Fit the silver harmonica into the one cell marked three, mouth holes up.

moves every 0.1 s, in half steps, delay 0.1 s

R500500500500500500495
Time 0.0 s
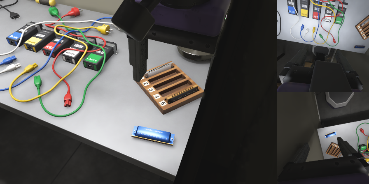C545 R510560313500600500410500543094e447500258 L425551389500600500590500457094e367528337

R500502513501490498500
R501504534501474496492
R503510564503454493500
R504516588504436488492e548512513
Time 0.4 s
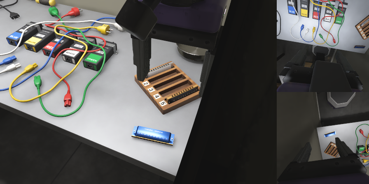C545 R510560316501600500407501536081e448500258 L425551389500600500590500457094e367528337

R504522603504424485500e571518508
R503526608504418483492e574524513
R505530609502418481500
R503532608502418481491
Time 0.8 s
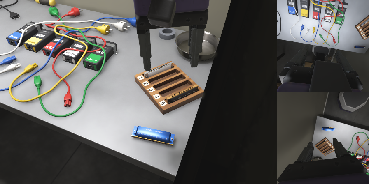C545 R511564332508600504401508495065e457503261 L425551389500600500590500457094e367528337

R503536608501418480500
R503540608498418480492
R503544605495418478500
R504548603493418477492
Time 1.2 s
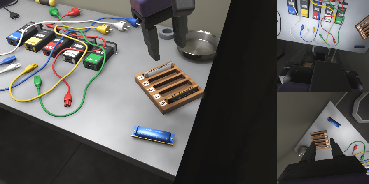C545 R512569347515599508412517455048e464509269 L425551389500600500590500457094e367528337

R504552601492418475500
R504556601492418475492
R503558598490418474500
R503562595489420473493
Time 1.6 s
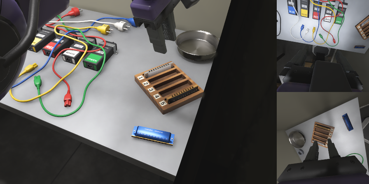C545 R513577364523597512444523420032e467517281 L425551389500600500590500457094e367528337

R504568591487420472500
R502572587484420472500
R502578581483422471500e492574561
R504582575481422469500e490576556
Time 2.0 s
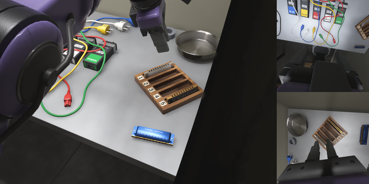C545 R514589381532593517495519402025e468529292 L425551389500600500590500457094e367528337

R504584565481426469500e491570547
R503582554481432472500e492564535
R501568537485448477500
R500548523490464484500
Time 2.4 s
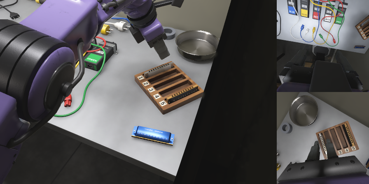C545 R514603391539590521537506407025e467541300 L425552389500600500590500457094e367528337

R501526511495480491500
hold
hold
R500502500
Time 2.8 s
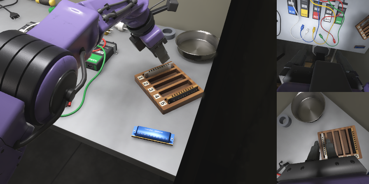C545 R515608393541589522548500412025e466545302 L425551389500600500590500457094e367528337

hold
hold
R498518499
R498536499500498500500
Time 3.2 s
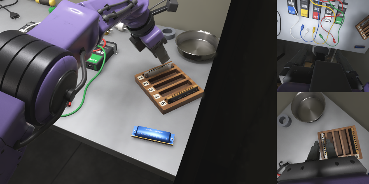C545 R515608394541588522548500412025e466545302 L425552389500600500590500457094e367528337

R500550497
R500548500
R500538500
R500526500
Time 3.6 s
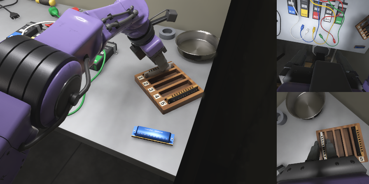C545 R515615393541588523549500413025e467547303 L425552389500600500590500457094e367528337

R498516499
R500508500
hold
hold
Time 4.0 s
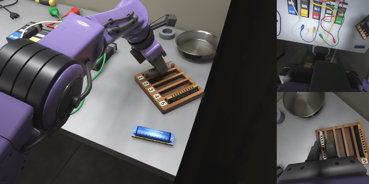C545 R514618393541588523549500413025e467548303 L425551389500600500590500457094e367528337

hold
R500504500500500500493
hold
hold
R500504500500500500493
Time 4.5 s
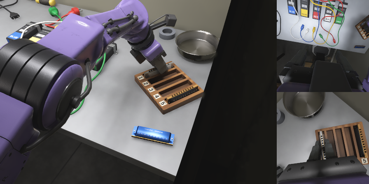C545 R514618393541588523549500413019e467549303 L425551389500600500590500457094e367528337

hold
R500504500500500500493
R500504500500500500504
hold
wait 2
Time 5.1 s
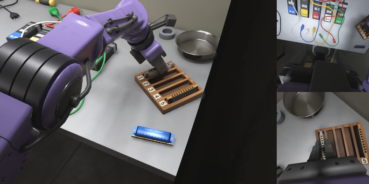C545 R514618393541588523549500413018e467548303 L425551389500600500590500457094e367528337

hold
R500496500
R500486500
R500470500
R500456500
R503458493499500502500
R509468482497500503500
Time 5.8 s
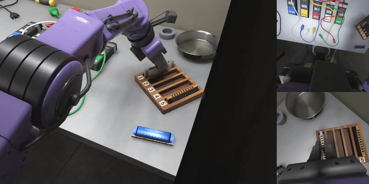C545 R515614393541588523549500413018e467547303 L425552389500600500590500457094e367528337

R520484462496500505500
R529494449497500507500
R533500440497500507500
R529504441497500507500
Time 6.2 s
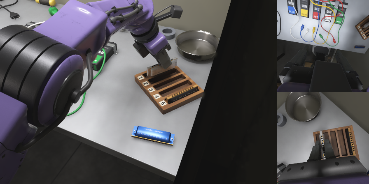C545 R516610390540589522549500413018e470541299 L425552389500600500590500457094e367528337

R521506458
R513508474497502503500
R506508489
hold
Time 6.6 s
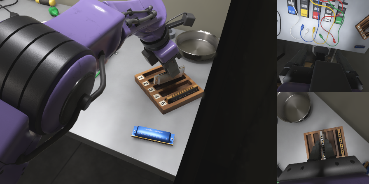C545 R521611381536591521549500413018e474537294 L425551389500600500590500457094e367528337

R500504497
hold
hold
hold
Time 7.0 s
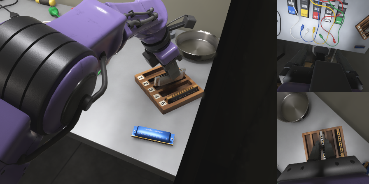C545 R522612380536591520548500412018e475537294 L425551389500600500590500457094e367528337

R500506500
R502512501
R503514503
R503510503501498498500
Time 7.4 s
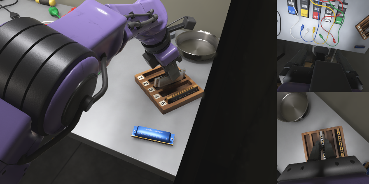C545 R522613380536591520548500412018e475537294 L425551389500600500590500457094e367528337

R502508501502498494500
R498508499505498491500e486486502
R497512497505500491500
R497514497503500493500
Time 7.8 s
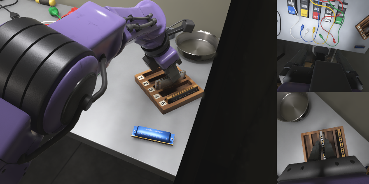C545 R522615380539590522549500413018e474538294 L425552389500600500590500457094e367528337

R497514500
R500512500503500497500
hold
hold
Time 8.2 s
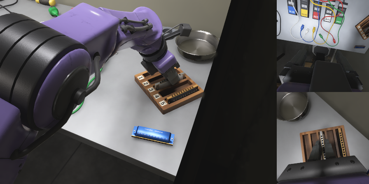C545 R522618380541588523549500413018e473537295 L425552389500600500590500457094e367528337

hold
hold
R500500500500500500510
R500500500500500500507
hold
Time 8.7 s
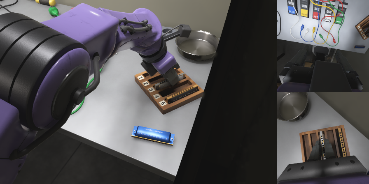C545 R522618380541588523549500413026e473537295 L425551389500600500590500457094e367528337

hold
R500498500
R500488500
R498474499
R493450497
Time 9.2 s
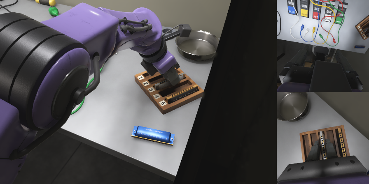C545 R522617380541588523549500413025e473536295 L425552389500600500590500457094e367528337

R486430492500500500520
R479416488
R476412486499500502527
R477424487
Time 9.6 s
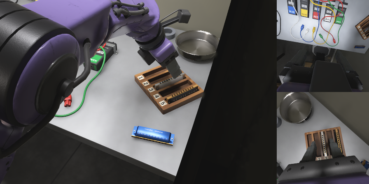C545 R519606379542588524549500413058e471531292 L425552389500600500590500457094e367528337

R483444489
R489468494
hold
hold
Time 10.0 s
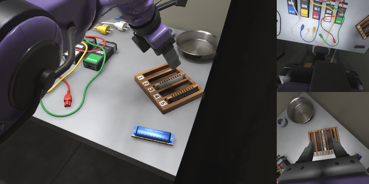C545 R517597377541588523549500413060e470525288 L425551389500600500590500457094e367528337

hold
hold
hold
hold
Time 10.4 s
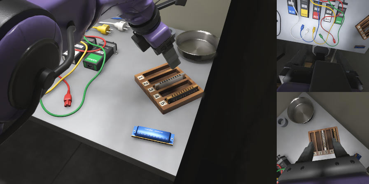C545 R517596377541588523549500413060e470525288 L425551389500600500590500457094e367528337

hold
hold
hold
hold
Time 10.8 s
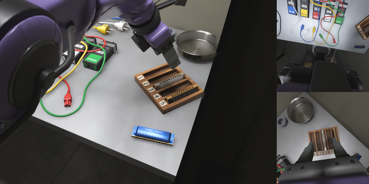C545 R517596377541588523549500413060e470525288 L425552389500600500590500457094e367528337

done
